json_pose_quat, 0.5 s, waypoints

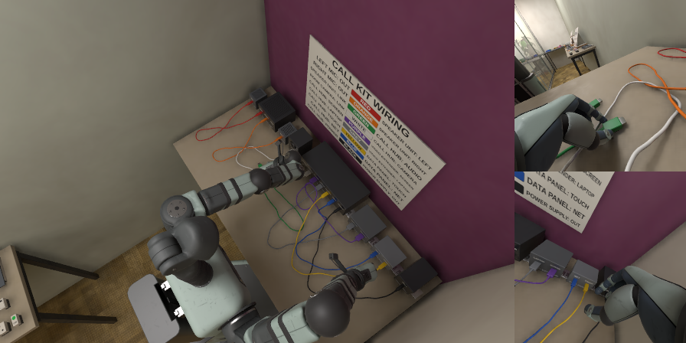R 481 -219 209, 9 21 -97, 94 -33 1, 12, tips 12 22 104, 12 57 105, 6 37 62, -8 34 55. L 457 369 16, 0 50 -86, 100 0 0, 4, tips 11 -28 104, 14 -52 106, 6 -37 56, -8 -34 50. Base. Camera 181 -236 1411, 16 39 -91, 83 -55 -9
{"right": {"position": [0.481, -0.219, 0.209], "rotation": [0.060, -0.811, -0.574, -0.097], "gripper": 0.012, "thumb": [0.012, 0.022, 0.104], "index": [0.012, 0.057, 0.105], "middle": [0.006, 0.037, 0.062], "ring": [-0.008, 0.034, 0.055]}, "left": {"position": [0.457, 0.369, 0.016], "rotation": [0.184, -0.683, -0.683, -0.184], "gripper": 0.004, "thumb": [0.011, -0.028, 0.104], "index": [0.014, -0.052, 0.106], "middle": [0.006, -0.037, 0.056], "ring": [-0.008, -0.034, 0.050]}, "base": [0.000, 0.000, 0.000]}

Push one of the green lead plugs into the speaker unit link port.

{"right": {"gripper": 0.013, "middle": [0.005, 0.037, 0.061]}, "left": {"position": [0.460, 0.431, 0.050], "rotation": [0.162, -0.760, -0.596, -0.204], "gripper": 0.000, "thumb": [0.016, -0.056, 0.092], "index": [0.018, -0.025, 0.092], "middle": [0.006, -0.037, 0.053], "ring": [-0.008, -0.035, 0.047]}}
